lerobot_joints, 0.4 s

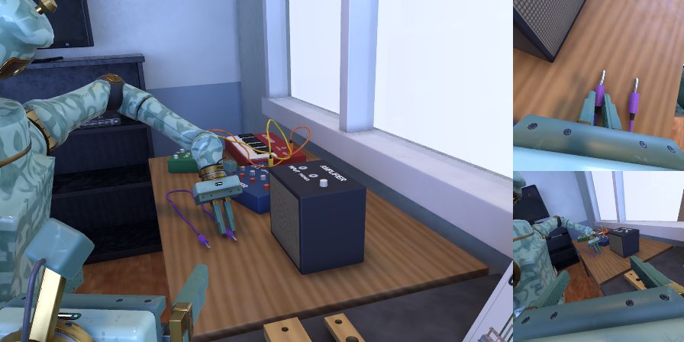R joints 14 31 58 136 -90 119 -64, 323 -298 262, 37 92 -14, 93 -37 0, 110. L joints -52 119 43 105 -67 47 -75, 511 264 17, 9 -52 -85, -98 -17 0, 13. Torso joints 194. Base. Camera 350 -649 471, 24 92 -32, 96 -27 -5
{"right_j1.pos": 14.1, "right_j2.pos": 31.0, "right_j3.pos": 58.3, "right_j4.pos": 135.9, "right_j5.pos": -90.4, "right_j6.pos": 118.6, "right_j7.pos": -64.4, "right_grip.pos": 100, "left_j1.pos": -52.5, "left_j2.pos": 118.6, "left_j3.pos": 42.5, "left_j4.pos": 105.3, "left_j5.pos": -66.5, "left_j6.pos": 47.5, "left_j7.pos": -74.9, "left_grip.pos": 12, "t1.pos": 194.0, "forward.pos": 0.0, "left.pos": 0.0, "turn_left.pos": 0.0}

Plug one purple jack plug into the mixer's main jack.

{"right_j1.pos": 14.1, "right_j2.pos": 31.0, "right_j3.pos": 58.4, "right_j4.pos": 135.9, "right_j5.pos": -90.4, "right_j6.pos": 118.6, "right_j7.pos": -64.4, "right_grip.pos": 100, "left_j1.pos": -48.2, "left_j2.pos": 117.9, "left_j3.pos": 42.0, "left_j4.pos": 106.5, "left_j5.pos": -67.0, "left_j6.pos": 50.8, "left_j7.pos": -74.2, "left_grip.pos": 0, "t1.pos": 194.1, "forward.pos": -0.1, "left.pos": -0.1, "turn_left.pos": 0.0}
